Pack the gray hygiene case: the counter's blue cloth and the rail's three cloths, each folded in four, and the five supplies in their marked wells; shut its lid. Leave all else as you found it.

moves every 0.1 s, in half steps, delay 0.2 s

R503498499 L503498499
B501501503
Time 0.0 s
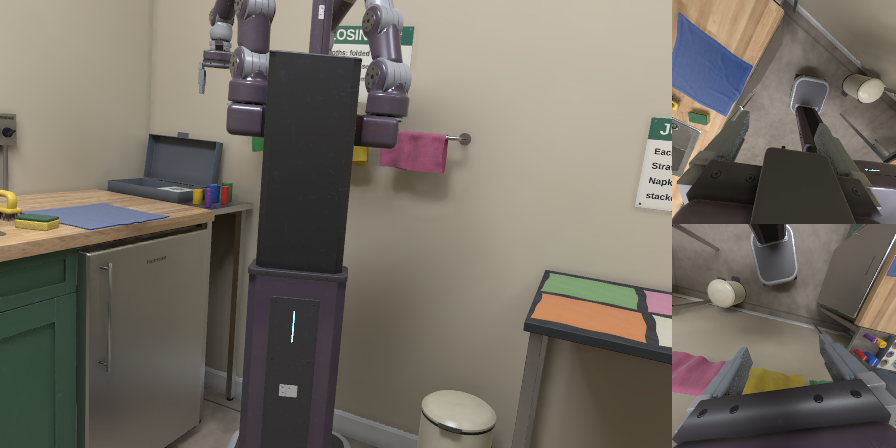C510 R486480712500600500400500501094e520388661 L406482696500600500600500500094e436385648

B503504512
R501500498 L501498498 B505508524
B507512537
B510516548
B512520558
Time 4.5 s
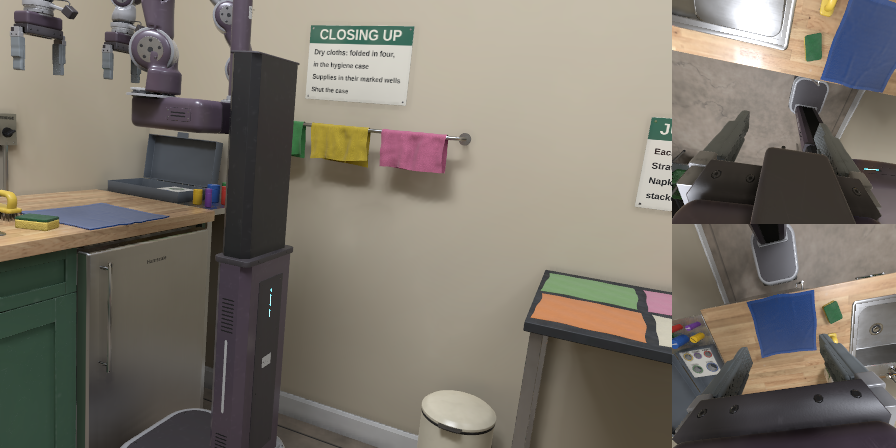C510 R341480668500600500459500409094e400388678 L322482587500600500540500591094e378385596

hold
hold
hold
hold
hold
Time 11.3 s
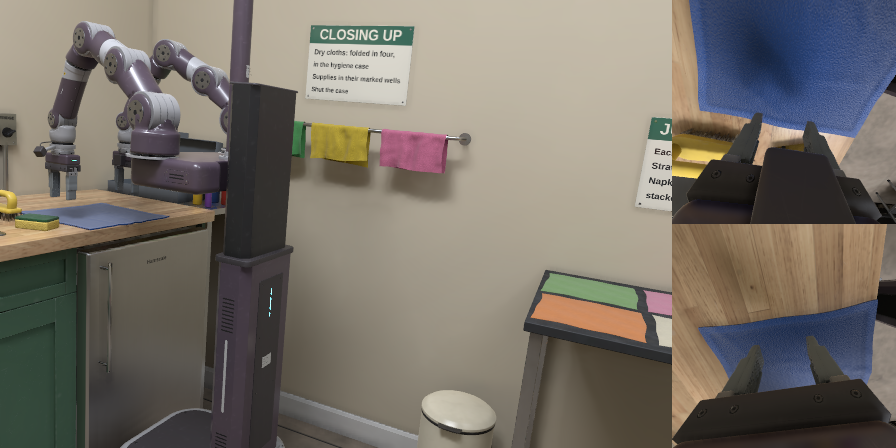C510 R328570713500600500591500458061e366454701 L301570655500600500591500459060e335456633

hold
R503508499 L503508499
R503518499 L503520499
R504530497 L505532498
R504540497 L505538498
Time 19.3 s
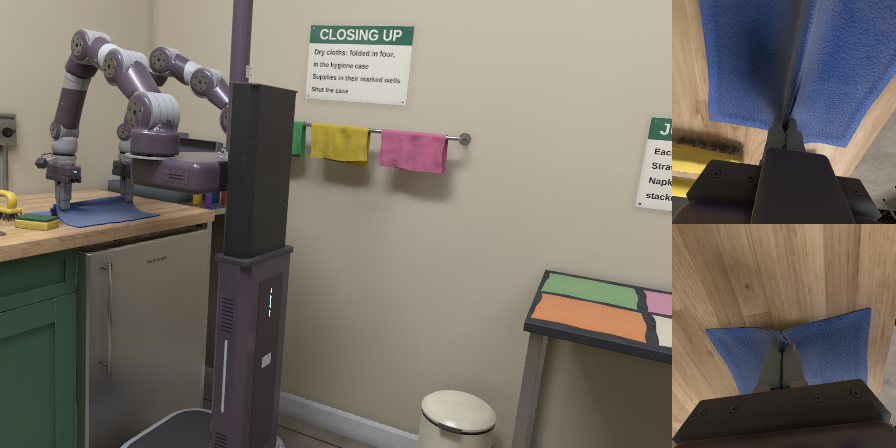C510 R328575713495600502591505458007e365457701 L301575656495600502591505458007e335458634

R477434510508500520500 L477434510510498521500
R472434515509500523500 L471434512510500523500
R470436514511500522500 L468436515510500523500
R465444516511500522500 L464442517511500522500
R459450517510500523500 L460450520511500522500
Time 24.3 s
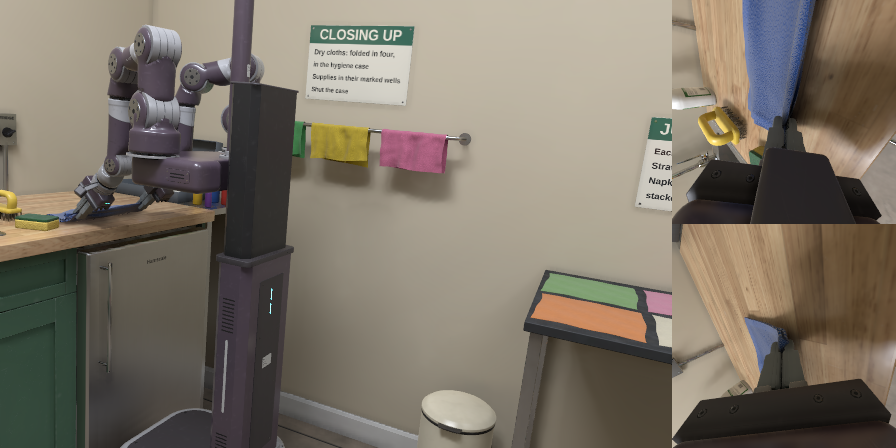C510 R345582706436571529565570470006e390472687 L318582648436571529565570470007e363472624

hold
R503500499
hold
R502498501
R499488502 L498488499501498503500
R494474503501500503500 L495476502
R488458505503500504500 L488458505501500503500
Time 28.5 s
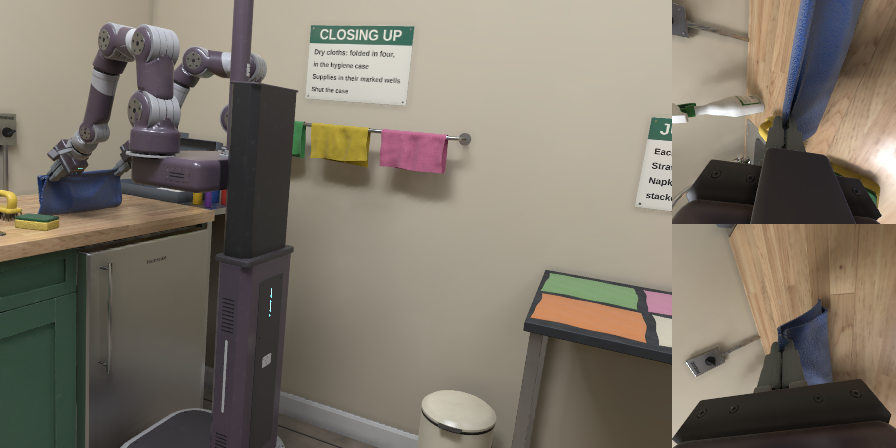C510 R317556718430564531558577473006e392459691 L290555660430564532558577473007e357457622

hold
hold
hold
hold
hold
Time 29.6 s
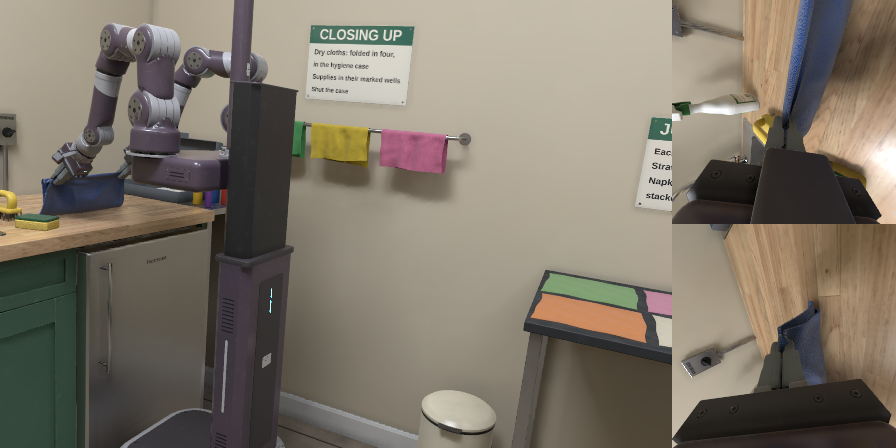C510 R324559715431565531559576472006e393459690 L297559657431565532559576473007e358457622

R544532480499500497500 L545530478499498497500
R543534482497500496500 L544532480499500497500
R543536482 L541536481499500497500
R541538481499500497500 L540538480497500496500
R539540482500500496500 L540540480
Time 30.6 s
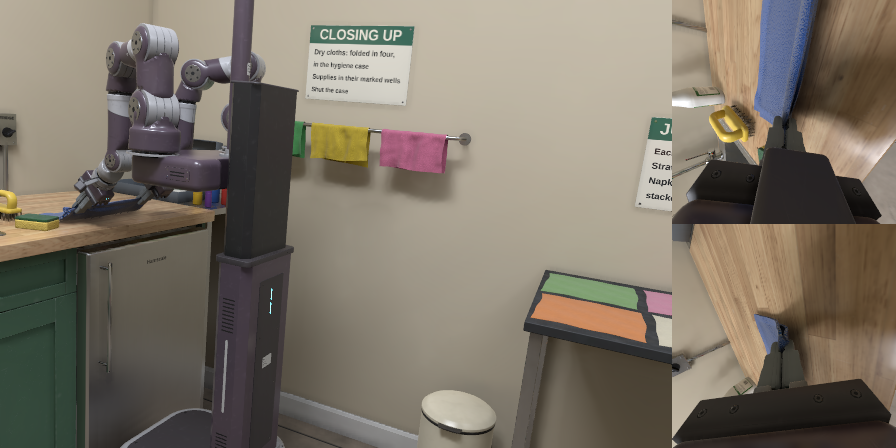C510 R344580706435570529563572471006e391471687 L317579648435569530563572471007e360470627

R509514496 L510514494
hold
hold
R502498501
R502498501500500500510 L501498498498500499507
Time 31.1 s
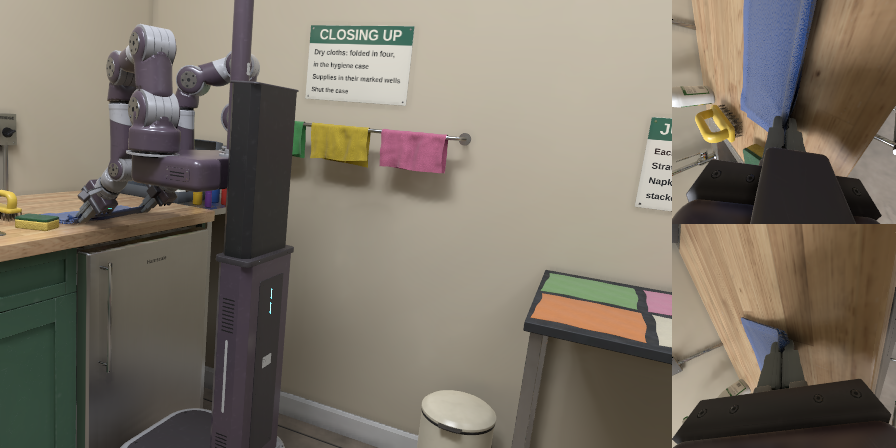C510 R346584705435570529564571470006e389474687 L319583647435570530564571471007e359473628

R503496499500500500508e494496499 L503496499
R504492500500502500519 L504492497498500499521
R504490497 L504490497
R504492497500500500500 L504492497
R504494497 L503494499
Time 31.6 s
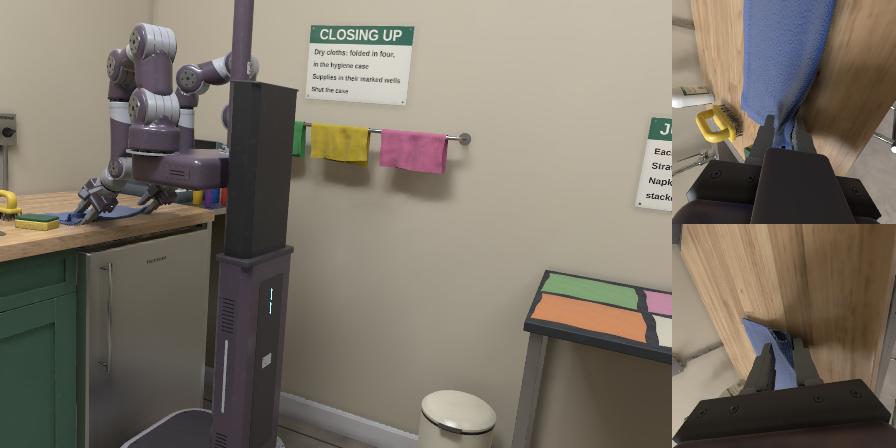C510 R346582705435571529564571470028e388473687 L319582647436571529564571470028e360472628

hold
Re485496503
R500498500e483498502 Le501500498
hold
hold
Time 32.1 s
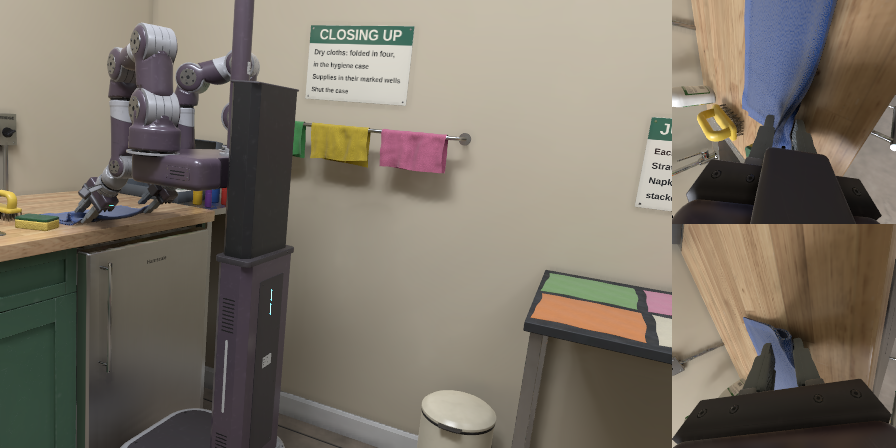C510 R347582705436571529564571470028e387472687 L320581647436571529564571470028e360471627

R514498494499500497500 L514496494501500498500
R527494487498500495505 L527494487500500496505
R536488483497500494500 L536486483497500492500
R538480484496500491504 L538478484494500490506
R530466486494500486500 L532466487493500487500
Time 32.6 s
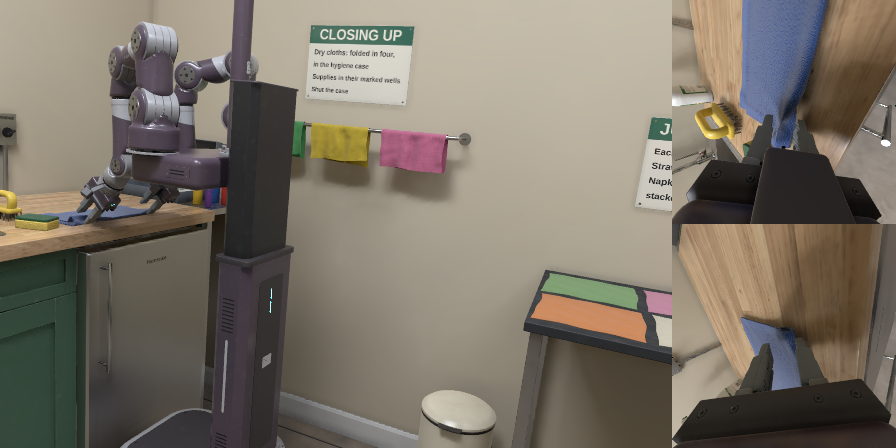C510 R351581703438573528566568469033e388469686 L324580645438573529567568470033e362469627

R521454490491500482505 L523456490493500483505
R514450494491500482500 L513450493492500480500
R508450497492500480505 L506448497490500479505
R500452500491500477500 L500450500489500478500
R494452503490500477505 L495452502489500478505
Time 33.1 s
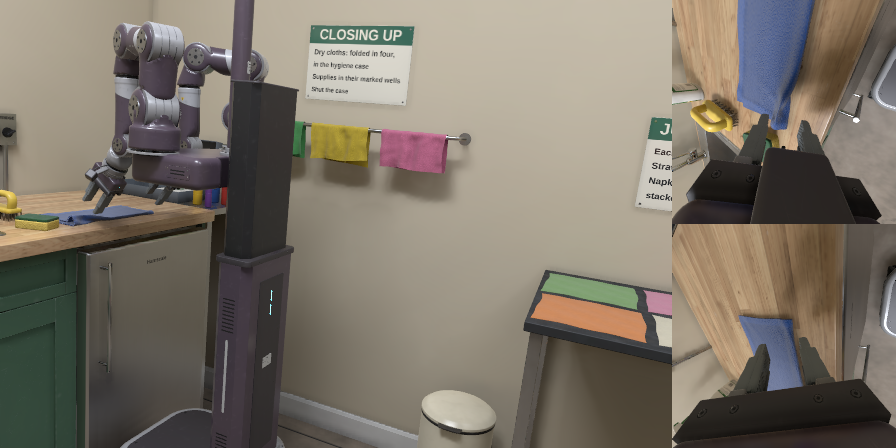C510 R356570701449583523575556465047e395453686 L329569643450583524576556466048e366453621

R488452505490500477500 L488454505489500478500
R484454510491500477505 L484454510490500479505
R479460510492500480500 L480460512492500480500
R477466510492500485500 L478466511493500483500
R479472510493500487500 L479472510494500486500
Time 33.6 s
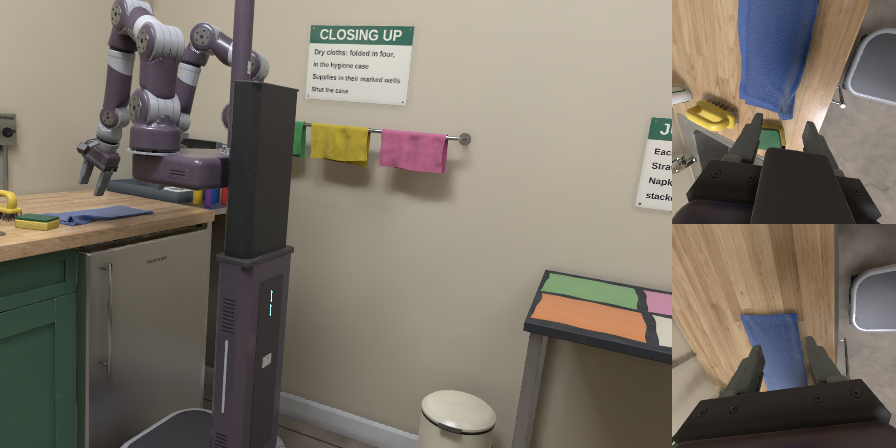C510 R353558702467593515584537461057e396439689 L326557644466593516584537461058e364439619

R488484505496500491500 L487484507496500491500
Le502502496
hold
hold
L503494499e509502496
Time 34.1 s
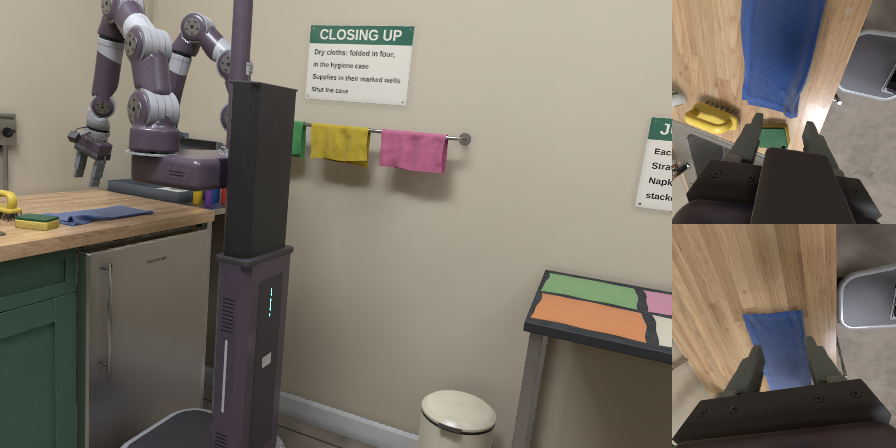C510 R350555703473596512587529460057e391435691 L323554645473596512587530460058e360435621

Le511506492
L499500502502500501500
hold
hold
hold
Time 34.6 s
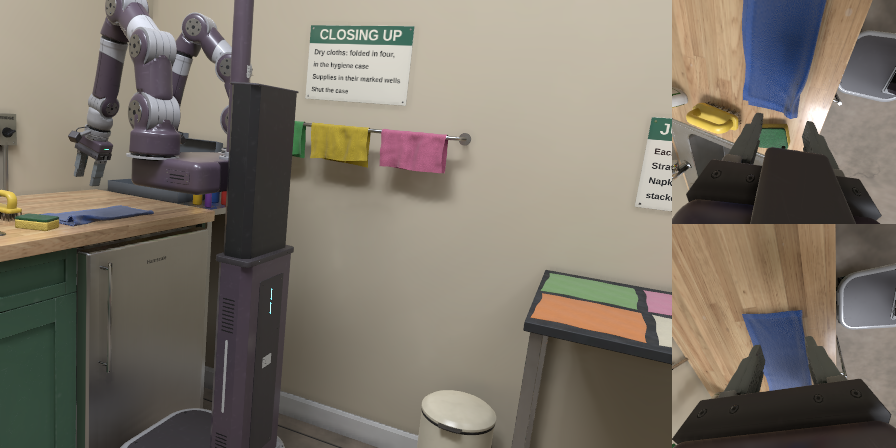C510 R350555703473595512587530460057e391435691 L323554645472595513587530460058e362436619

hold
R499496502500500500503 L498496499498500499503e500498500
R494490503499500497500 L495492502497500496500e506502492
R490484506499500493500 L491488504498500495500
R491488504497500492500 L490488506498500495500
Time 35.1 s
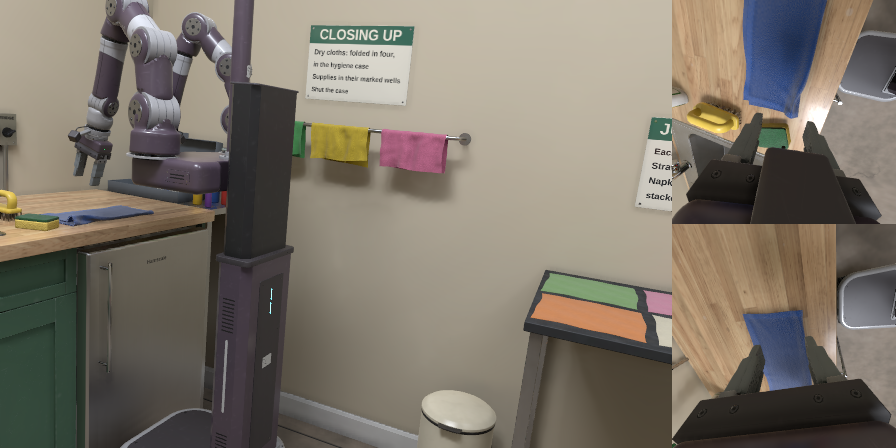C510 R350554704473596512587529460060e390434691 L323553645473596512587529460061e363436619

L494494503497500496500
hold
hold
hold
hold
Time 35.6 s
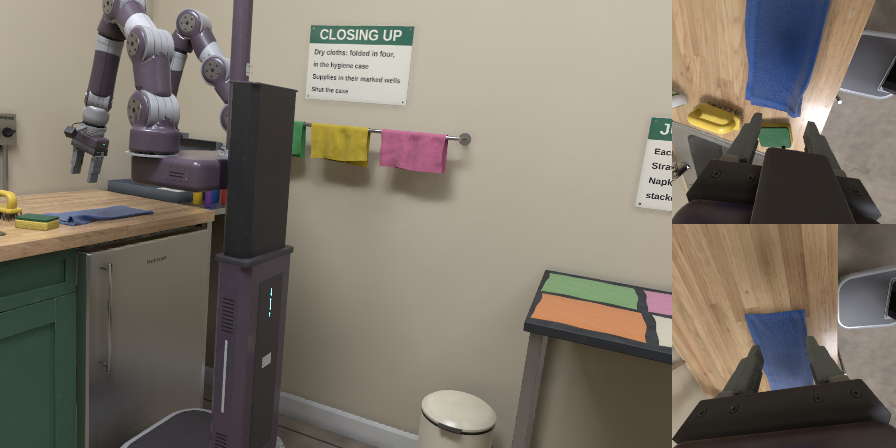C510 R348553704476597510588526459060e386432692 L321552646476597511588526460061e361435620

L500498500
R505496503 L498498504501496498500
R516492508499500497500 L500500509502490496500
R524490515 L501500512502484496503
R527490517499500497500 L502500514499484497500
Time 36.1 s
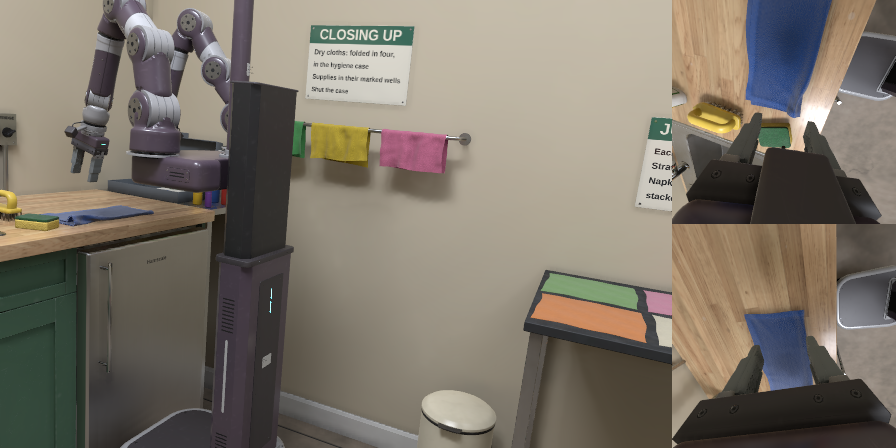C510 R349552705477597510588525460060e387431693 L321552647477597511589525463061e360434621

R528490515498500495500 L502500514499484497500
R527490514e519492507 L501500512502484496500e494504511
R527488514e529494504 L498500512502484496500
R533486515497500496500e540494505 L500504513502482496500
R538478518 L501500516502480496503
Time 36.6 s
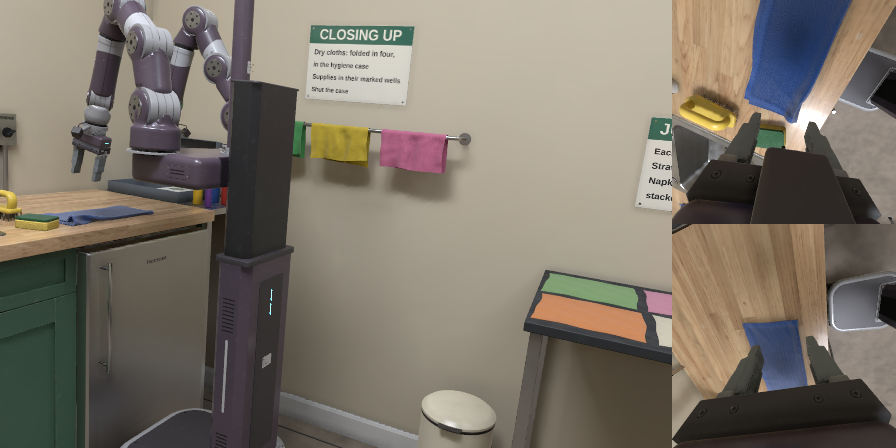C510 R354550709479597509588523459060e390429695 L321552650479597508594523476064e359435624

R542480519496498495500 L500502518503478495505
R549478523496498495500 L500504522501472494500
R551478527497498494500 L499508524502468492500
R554476530497500494500 L500510527502466492500
R556476531497500494500 L500510527504466493504
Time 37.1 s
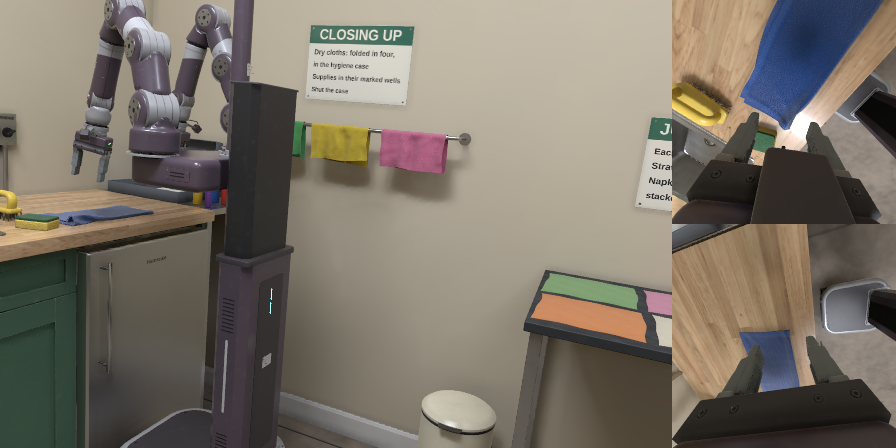C510 R365545715482598508589520459060e402425697 L320554656483598505599517500069e357438628

R557476530498500495500 L500510527504466493500
R558476528499500493500 L500512525504466493503
R560476527499500493500 L500512525502466492500
R560474527499500493500 L501514523502466492500
R560474527499500493500 L501514523504466493500
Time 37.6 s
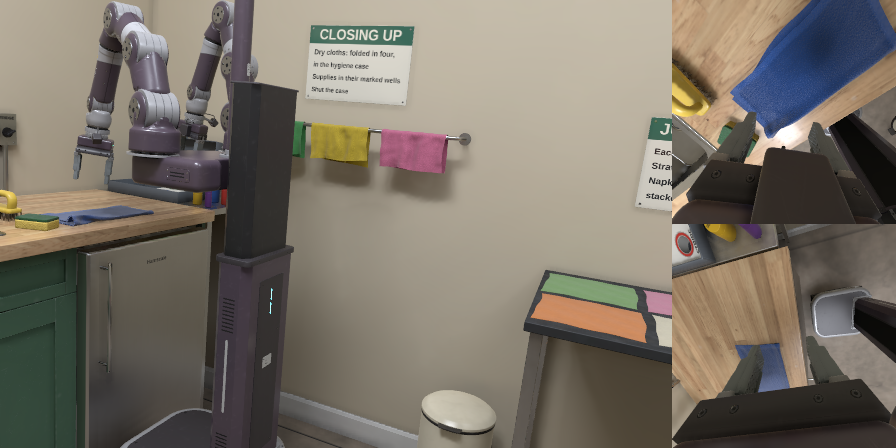C510 R379539723486599505590515459060e414422696 L320557664489599502595510531076e354443634

R560474527497498492500 L501514523504466493504
R560474527497498492500 L500514525504466493500
R560472527499500493500 L501516523501466494500
R563472526499500493500 L503518524500466496500
R567472523499500493500 L502520526500464496503
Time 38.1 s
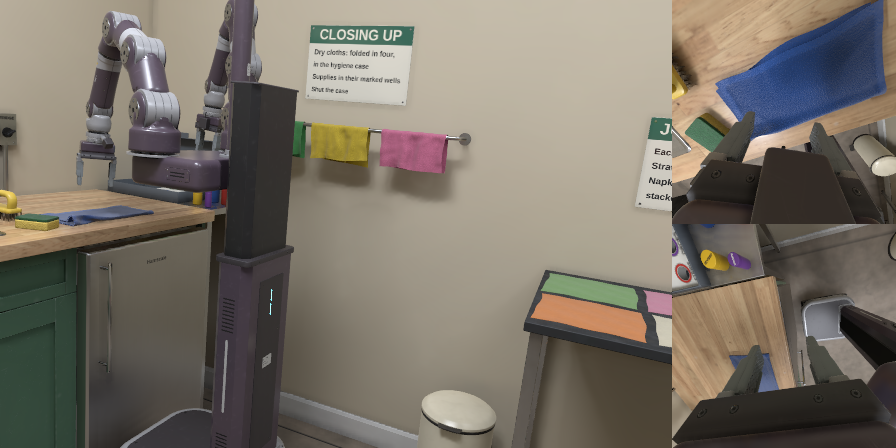C510 R394532730491600503591510459060e423421691 L319561671495600501581503559080e351448639

R570470525497500492500 L501522528501464498500
R571468523498500490500 L502524526501466498500
R569468523 L503530524501466498500
R568468522499500493500 L503536520500466496500
R564468520497500492500e503504490 L502542513500468496500
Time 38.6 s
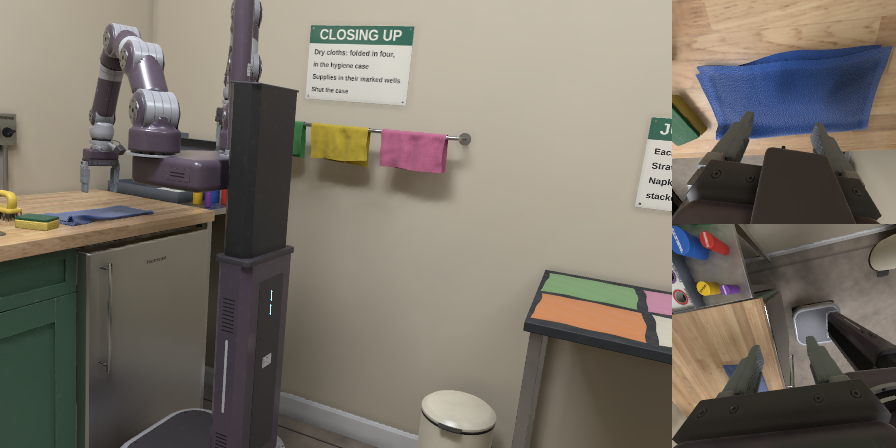C510 R412525736495600501591505459060e427420686 L320568678498600500558501581083e349456645

R559468517497500492500 L502548505501472498503
R547472513 L502550501500484500500
R532478508 L501546498502494501500
R517488502 L502530496
R507494499
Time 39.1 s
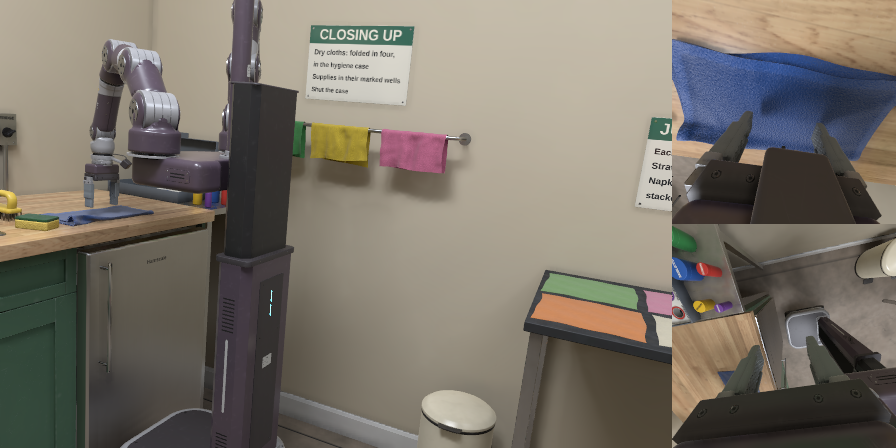C510 R424518741499600500591501459060e428420684 L320580680500600499541501591086e346466650

hold
R503498499501500498500
hold
hold
hold
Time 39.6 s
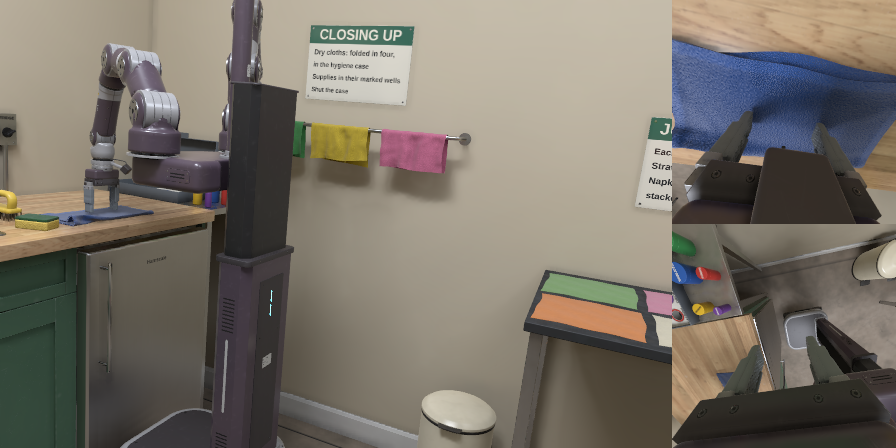C510 R425517741500600500591500459060e428420684 L320582680500600500541500591086e345467650

hold
R500498496
L499498497
R500498496
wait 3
L500504496
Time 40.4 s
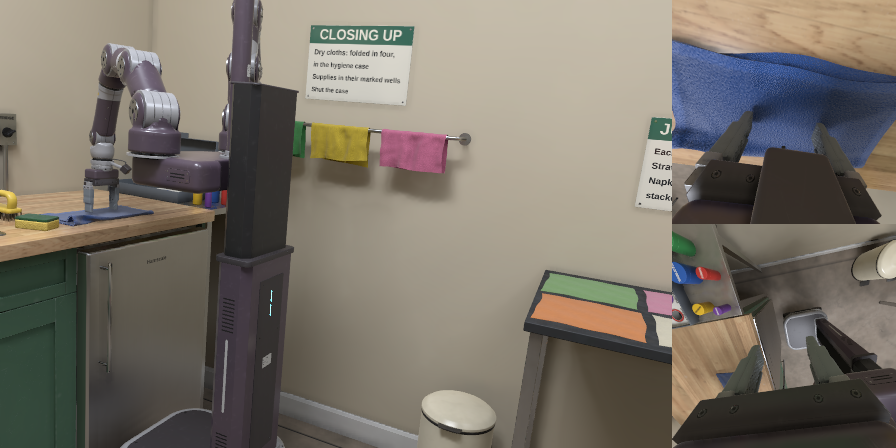C510 R425517741500600500591500459060e428420684 L320582680500600500541500591086e345467650

L499508497
L498512499
L498510499
L499512497
L499510497
L501506498500500500497
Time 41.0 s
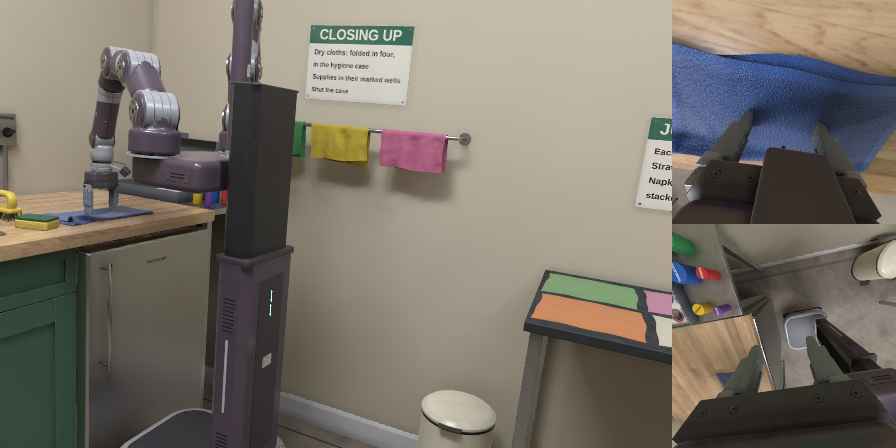C510 R425517741500600500591500459060e428420684 L319584680500600500541500591086e344469651

L499502497500500500496
L499502497500500500509
hold
hold
hold
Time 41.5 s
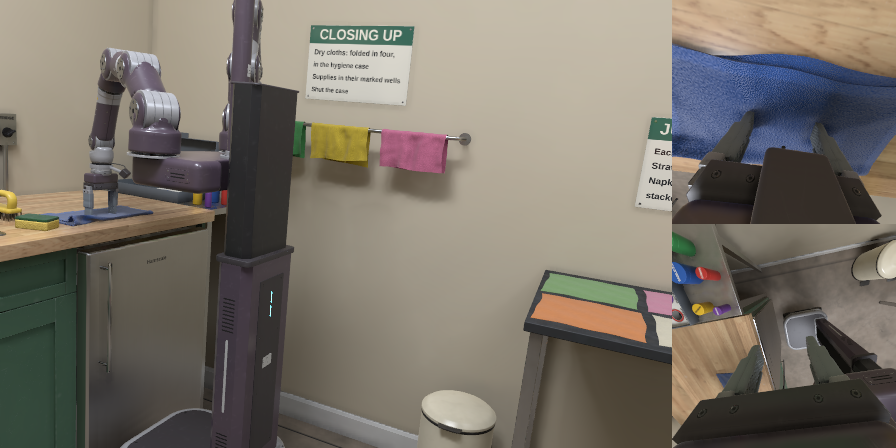C510 R425517741500600500591500459060e428420684 L319585680500600500541500591085e344470651

hold
L501504498
L501506498
hold
hold
L499506497500500500492
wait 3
L501506498500500500492
